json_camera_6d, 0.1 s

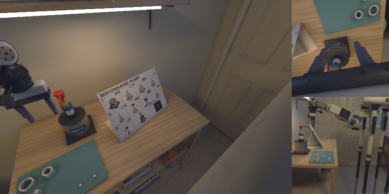R -376 65 439, 2 78 62, -84 35 -42, 62. Base. Camera 637, 0 -76 -65
{"arm": {"position": [-0.376, 0.065, 0.439], "rotation": [0.547, 0.509, -0.665, -0.837, 0.355, -0.417], "gripper": 0.062}, "base": [0.000, 0.000, 0.000]}

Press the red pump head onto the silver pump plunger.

{"arm": {"position": [-0.390, 0.076, 0.416], "rotation": [0.547, 0.503, -0.670, -0.837, 0.356, -0.416], "gripper": 0.063}, "base": [0.000, 0.000, 0.000]}
